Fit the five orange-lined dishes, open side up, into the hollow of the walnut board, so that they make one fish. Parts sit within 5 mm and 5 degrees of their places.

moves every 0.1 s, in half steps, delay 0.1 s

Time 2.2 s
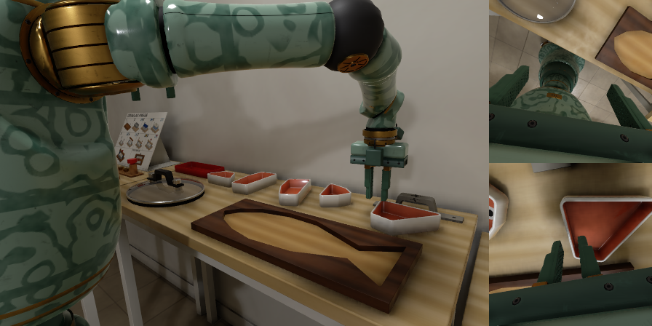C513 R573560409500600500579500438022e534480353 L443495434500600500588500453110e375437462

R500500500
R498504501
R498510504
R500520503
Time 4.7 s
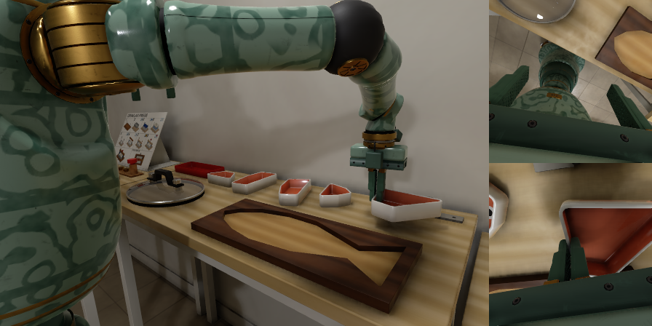C513 R572557409500600501584500445004e535478350 L443495434500600500588500453110e375437462

R455432454500430500500
R441450442498428501500
R432468435498428501500
R428480433498426501500
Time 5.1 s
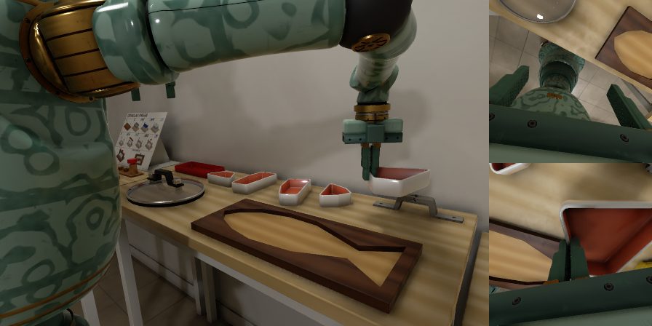C513 R562544399500600501600500493004e534476331 L443495434500600500588500453110e375437462

R427490431500426500500
R427496431500426500500
R427504431498428501500
R428510430498426501500
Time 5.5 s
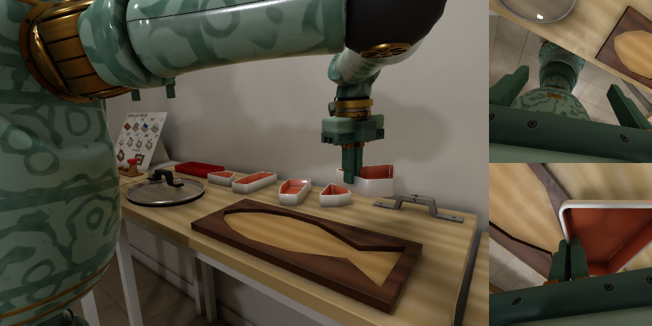C513 R547543385501600501589499545004e528481312 L443495434500600500588500453110e375437462

R431522433498428501500e461536431
R437532441500432500500e461538441
R452542457500440500500e469530455
R469546471500452500500
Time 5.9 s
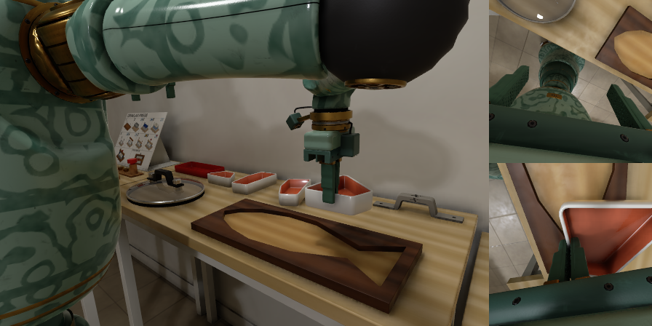C513 R533549372500600501555499584004e520488299 L443495434500600500588500453110e375437462

R484538485500466500500 L498500501
R495524494500480500500
R499510498500490500500
hold
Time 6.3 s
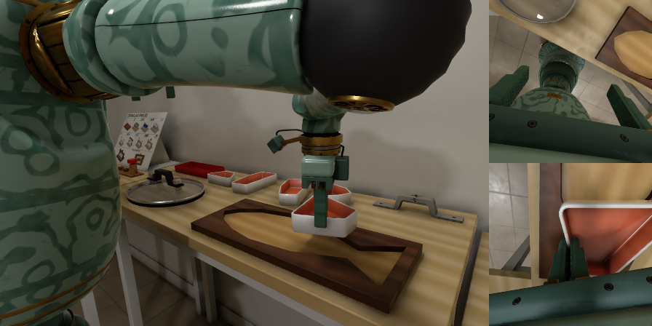C513 R530556369500600500535500594004e519489298 L443495434500600500588500453110e375437462

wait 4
R498496501
hold
R497496500502500499500
hold
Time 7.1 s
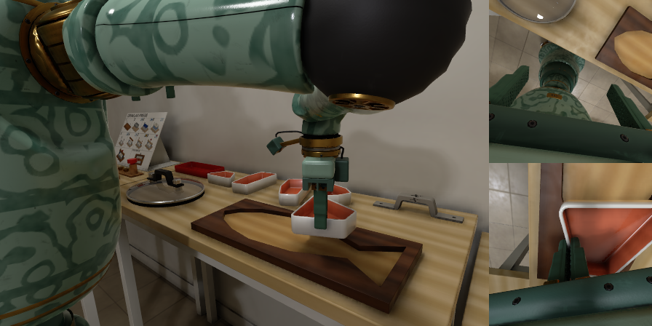C513 R530556369500600500534500594004e519489298 L443495434500600500588500453110e375437462

R500498500
hold
R503502500
R503506500502502499500
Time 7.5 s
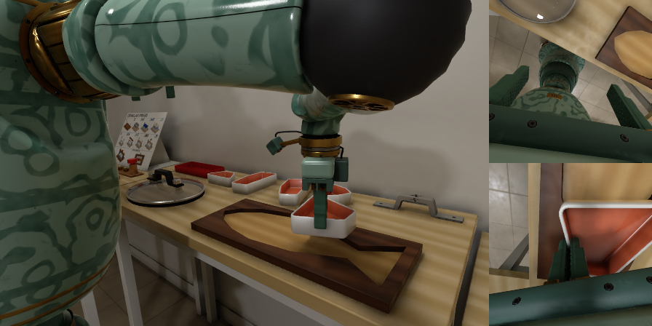C513 R530556369500600500534500594004e520489298 L443495434500600500588500453110e375437462

R503514500
R500520500503500500500e503492503
R500522500e504490505
R500522500502500499500e504494505
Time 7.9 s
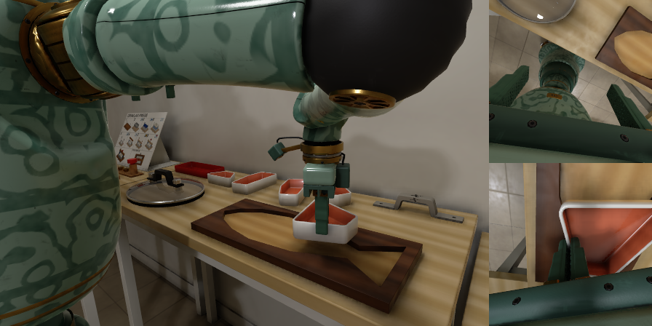C513 R531560369500600501535499594004e520488299 L443495434500600500588500453110e375437462

R500520500e505494506
R499516498e505492509
R499516498
R500514500
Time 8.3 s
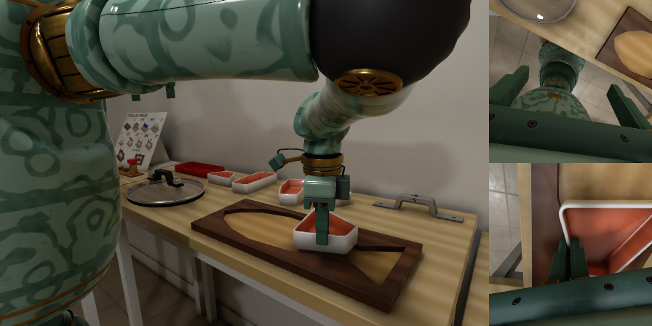C513 R531565369501600501535499594004e522486301 L443495434500600500588500453110e375437462

R497512500
R498508501
R500504500e504494505
Re503492503
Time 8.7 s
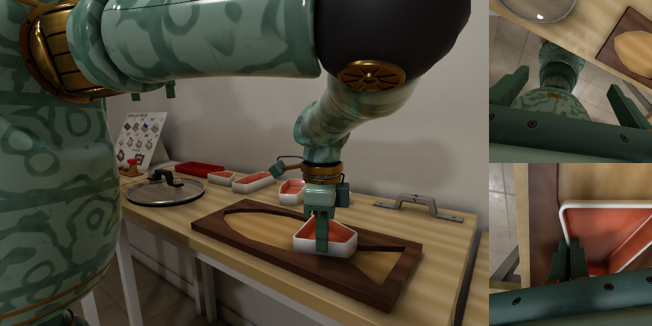C513 R531567370501600501535499594004e522486302 L443495434500600500588500453110e375437462

R499500498
hold
hold
R500500500500500500518
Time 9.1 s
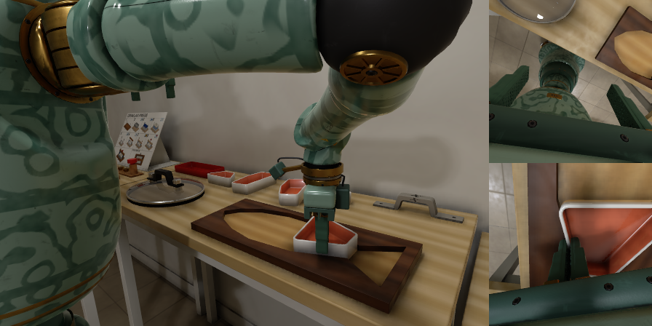C513 R531568369501600501535499594004e522485302 L443495434500600500588500453110e375437462

hold
hold
hold
R499496498
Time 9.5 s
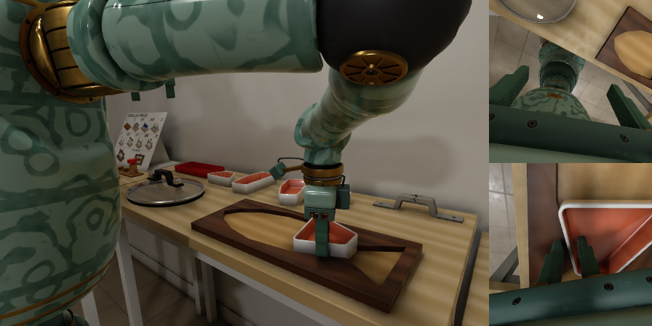C513 R531568369501600501535499594022e523485302 L443495434500600500588500453110e375437462

R499486498
R498470501
R498444501
R500422500
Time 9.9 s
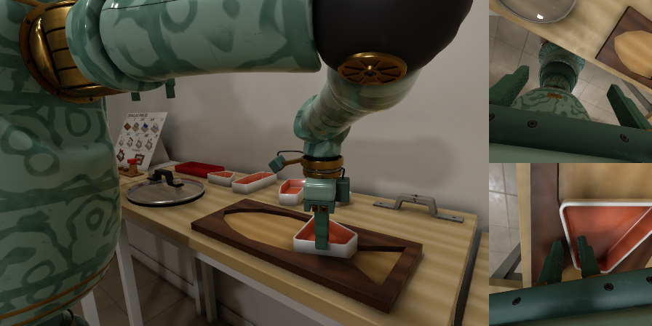C513 R531561369501600501535498594022e521485300 L443495434500600500588500453110e375437462

R500418500
R499430498
R500450500
R500468500
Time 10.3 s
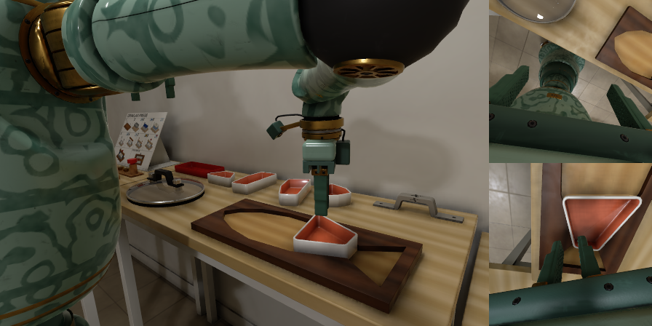C513 R531547369501600502535498594022e519484297 L443495434500600500588500453110e375437462

R500484500
hold
hold
B500501500
B503508503
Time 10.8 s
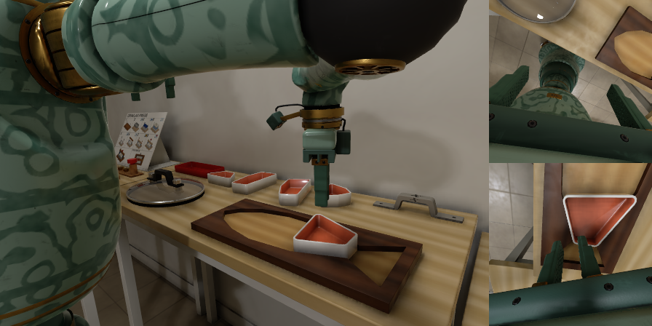C513 R531544369501600501535499594022e519484297 L443495434500600500588500453110e375437462

B508520507
B514534511
B518544515
B520552518
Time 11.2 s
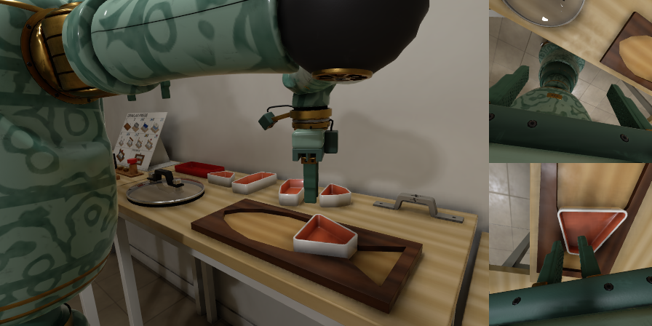C513 R524545381500600502532498595022e512484312 L435495443500600500589500455110e363437472

B521554519
B520551517
B518545515
B514535512
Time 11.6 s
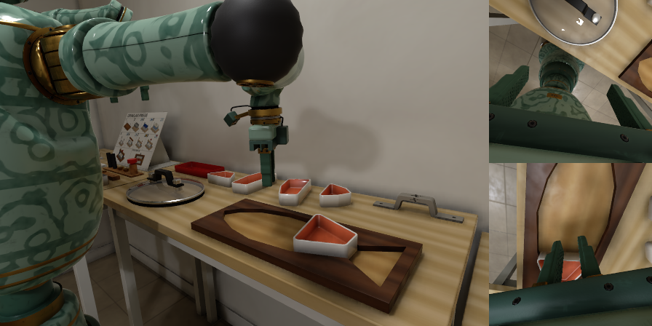C513 R506544407501600501527499596022e499484336 L414495465501600499592499460110e342437488

B509522508
hold
hold
hold
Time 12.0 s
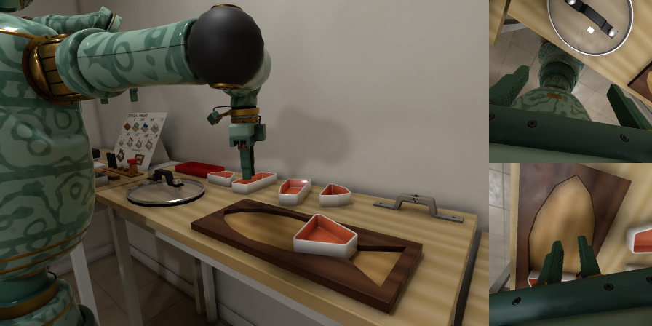C513 R500544415501600501525499597022e496484342 L406495471501600499592499461110e336437492

hold
hold
hold
hold
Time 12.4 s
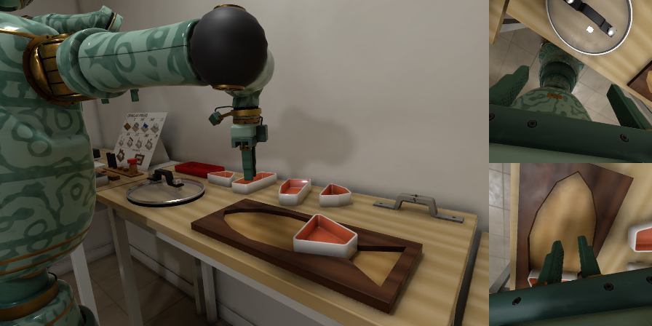C513 R500544415500600501525499597022e496484342 L407495471500600500592499461110e337437492

R498500510500506500500
R494500527500512500500
R489500552500522500500
R487502573500532500500
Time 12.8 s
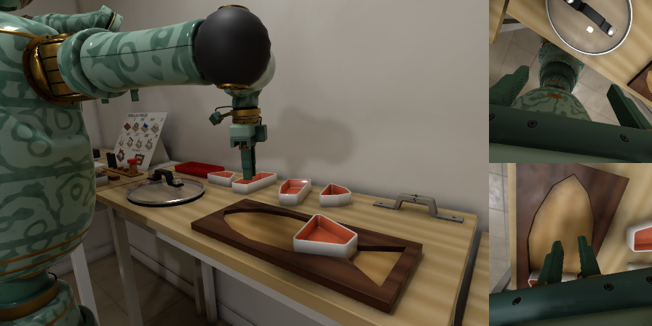C513 R500545419500600501532499595022e499483348 L407495471500600500592500461110e337437492

R487502588500540500500
R484502597500542500500
R482502598500544500500
R482502598502544499500
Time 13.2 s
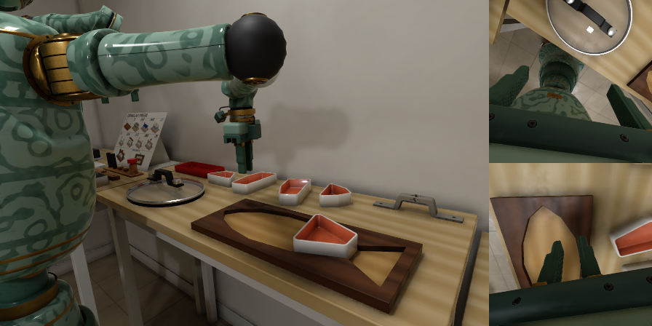C513 R497545438500600500558499582022e506481369 L407495471500600500592500461110e337437492

R482500601502544499500e509486604
R482500601503544500500e500484606
R483500600503546500500
R483502600502544499500
